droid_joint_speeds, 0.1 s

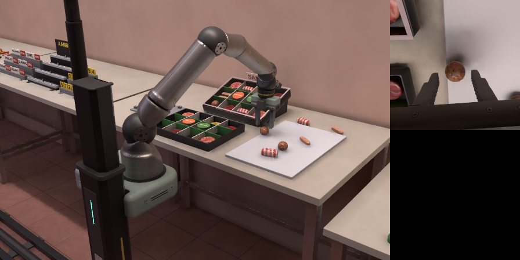R joints 35 39 30 91 -22 57 -4, 586 -133 62, 0 0 -100, 11 -99 0, 52. Torso joints 487. Base. Camera -831 -1109 762, 66 64 -39, 69 -72 -3

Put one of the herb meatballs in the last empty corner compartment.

[0.01, 0.00, 0.00, 0.06, -0.01, -0.06, -0.04, 0.52, 0.000, 0.000, 0.000, 0.00]
